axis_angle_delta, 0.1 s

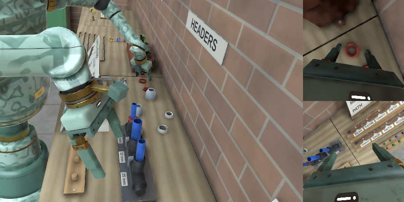R 518 -327 305, 43 -1 -90, 0 -100 1, 110. L 421 565 21, 14 37 -92, 94 -34 1, 73. Base. Camera 630 -683 672, -10 84 -54, 97 19 12

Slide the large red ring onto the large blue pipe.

right position: 0.0 0.0 0.0
left position: -0.2 -0.1 -1.8; rotation: -0.11 -0.45 -0.89 0.1
base: 0.0 0.0 0.0
